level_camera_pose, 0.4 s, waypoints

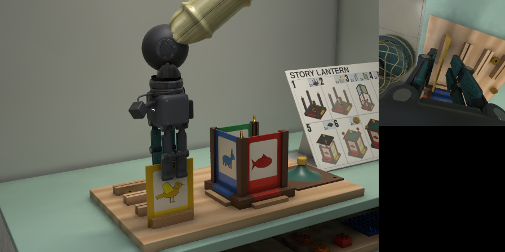R -47 291 915, 0 100 0, -47 0 88, 30. Camera 430, -1 22 97, 100 3 0
R488573479500600500453500588030

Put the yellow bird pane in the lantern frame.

R488573479500600500453500588000
